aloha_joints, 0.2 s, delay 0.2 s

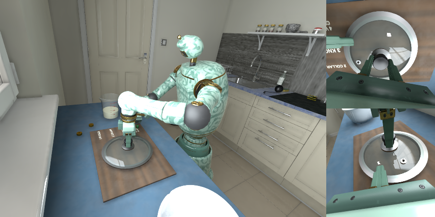R joints 60 -7 -52 76 -133 78 -68, 488 214 39, -12 82 -56, 99 16 1, 0. L joints 110 60 -101 107 -120 99 -163, 514 309 65, 0 0 -100, -2 100 0, 39. Torso joints 185. Base. Camera 514 903 526, -22 -88 -42, -98 19 12
[1.924, 1.050, -1.759, 1.869, -2.101, 1.734, -2.842, 0.36, 1.041, -0.121, -0.908, 1.324, -2.322, 1.359, -1.188, 0.00, 0.185, 0.000, 0.000, 0.000]

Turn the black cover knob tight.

[1.918, 1.049, -1.756, 1.867, -2.104, 1.733, -2.819, 0.47, 1.042, -0.124, -0.913, 1.313, -2.326, 1.360, -1.188, 0.00, 0.185, 0.000, 0.000, 0.000]
